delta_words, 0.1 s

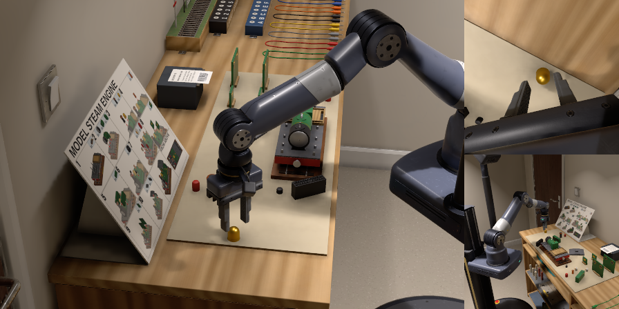R 4 1000 1307, 0 100 -1, -81 0 -59, 41. Base. Camera 1904, 0 54 84, 100 0 0

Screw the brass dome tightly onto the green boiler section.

R left 1 down 7 away 1 B500500500
